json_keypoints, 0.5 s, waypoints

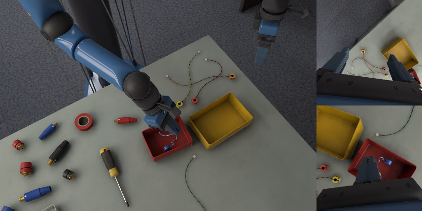R 584 2 66, 41 28 -87, 56 -83 0, 3. L 537 351 197, 12 -1 -99, 63 -77 8, 94. Camera 889 -190 907, -43 20 -88, 50 87 -5
{"right": {"points": [533.9, -31.5, 169.8, 577.0, 11.8, 65.8, 590.2, -7.5, 65.9]}, "left": {"points": [523.1, 352.7, 315.9, 573.2, 307.4, 201.5, 501.4, 395.4, 192.0]}}

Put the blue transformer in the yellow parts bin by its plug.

{"right": {"points": [534.7, -106.0, 347.8, 593.5, -50.5, 258.6, 605.4, -66.6, 258.6]}, "left": {"points": [522.9, 352.5, 316.1, 573.1, 307.3, 201.7, 501.2, 395.3, 192.2]}}
